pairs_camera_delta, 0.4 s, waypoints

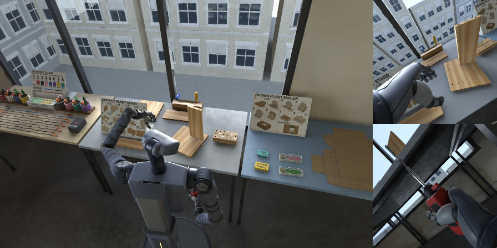R 30 510 1899, -70 -48 53, 68 -68 27, 0, tips 23 33 125, 21 46 113, 6 33 95, -8 33 95, -25 45 105. L -238 -1 1720, 34 73 59, -37 69 -63, 56, tips 15 -12 124, 21 -83 126, 4 -84 125, -12 -83 122, -27 -85 109. Base. Camera 2225, -8 -74 -67

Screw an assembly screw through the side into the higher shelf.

R: position x=+0 y=+0 z=+0 rotation rx=-0.2 ry=+0.1 rz=-0.2 thumb thumb_x=-3 thumb_y=+21 thumb_z=-6 index index_x=-1 index_y=-13 index_z=-8 middle middle_x=+0 middle_y=-7 middle_z=-17 ring ring_x=+2 ring_y=-8 ring_z=-11 little little_x=+9 little_y=-9 little_z=-7 | L: position x=+83 y=-56 z=-11 rotation rx=+1.9 ry=+5.7 rz=+0.8 grip=-8 thumb thumb_x=-1 thumb_y=-1 thumb_z=+0 index index_x=+0 index_y=+3 index_z=+0 middle middle_x=+0 middle_y=+4 middle_z=-1 ring ring_x=+0 ring_y=+2 ring_z=+0 little little_x=+0 little_y=+3 little_z=+0 | base forward=+0 left=+0 turn_left=+0.0
